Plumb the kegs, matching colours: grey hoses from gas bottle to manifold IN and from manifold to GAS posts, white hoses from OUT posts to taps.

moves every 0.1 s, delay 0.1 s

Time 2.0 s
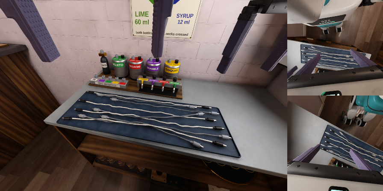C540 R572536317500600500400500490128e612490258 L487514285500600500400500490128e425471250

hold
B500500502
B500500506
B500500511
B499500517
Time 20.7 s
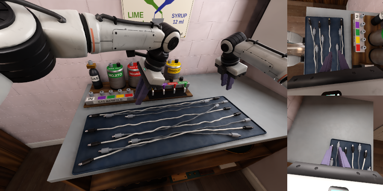C540 R618592369544589513520504402025e609543289 L493587336465594506474485595025e456513288

R499531491497501502500 L501543514500505501500e509526506
R499527493498501501500 L501537511500504501500e508523504
R499521495498501501500 L500527508500503500500
R499516497 L500519505500502500500
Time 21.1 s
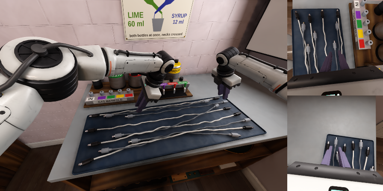C540 R617603365542590509518501402025e610547288 L493602340464593507480485597025e459522290

R499509499 L500511503
R500505499 L501506501
R500503500 L500503500e497504501
R500502500 L500502499e496506502
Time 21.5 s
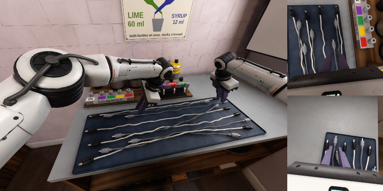C540 R617607365542590508518500402025e610549287 L493606342464593507481485597025e460526291

R500501500 L500501500
hold
hold
R508500502 L492500499497500501500
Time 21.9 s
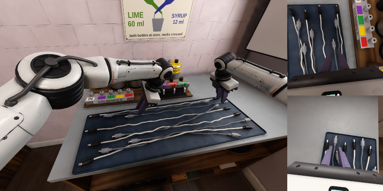C540 R617607365542590508518500402025e610549287 L493607342465593507481485597025e460528291

R516501504 L484502497493500503500
R520504505499500500500 L479506497490500504500
R521507505 L479510496489501504500
R516509504 L484510497493501503500
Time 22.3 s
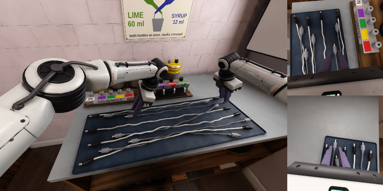C540 R625609367542591507518499402025e610549288 L485609340460592495482497598025e460533292

R509509503 L490509499497500502500
R504510502 L495510500
R501513500 L499513500
R500512500 L500512501
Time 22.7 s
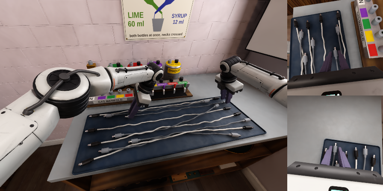C540 R628613367542591507518499402025e609550288 L483613340458591493482500598025e460535292

R500508500 L500509500
R500504500
L500501500
R500501500500500501500
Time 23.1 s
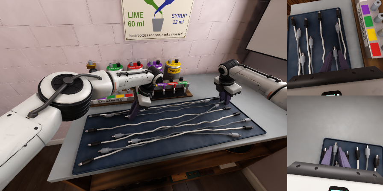C540 R628616367542591507518499402025e609552288 L483616340458591493482499598025e460538292

R500501500500500501475 L500501500500500500475
hold
hold
hold
